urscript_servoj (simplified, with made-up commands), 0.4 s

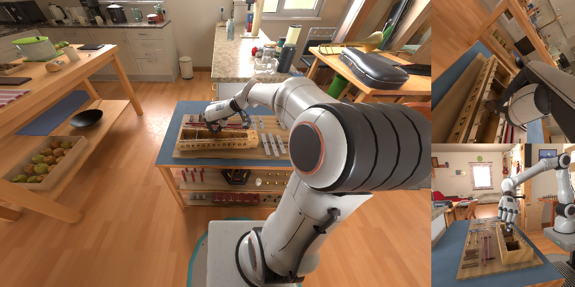R joints -2 5 110 32 66 -132, 575 165 835, 25 7 -96, 8 99 9, 0, tips 21 55 176, 23 75 178, 9 64 89, -14 61 79, -31 59 72. Torso joints 284. Base. Head 0 48. Camera 20 157 1349, 67 0 -74, 0 -100 0
servoj([-0.0279, 0.0932, 1.9241, 0.5664, 1.1545, -2.3096])
rq_move(255)
set_thumb([0.021, 0.055, 0.176])
set_index([0.023, 0.075, 0.178])
set_middle([0.009, 0.064, 0.089])
set_ring([-0.014, 0.061, 0.079])
set_little([-0.031, 0.059, 0.072])
set_torso([0.284])
set_base([0.000, 0.000, 0.0000])
set_head([0.0012, 0.8362])

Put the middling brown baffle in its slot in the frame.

servoj([-0.0265, 0.1044, 1.9371, 0.5853, 1.1374, -2.3278])
set_thumb([0.023, 0.072, 0.170])
set_index([0.026, 0.058, 0.171])
set_ring([-0.014, 0.062, 0.079])
set_base([0.000, 0.000, 0.0001])
set_head([0.0030, 0.8371])
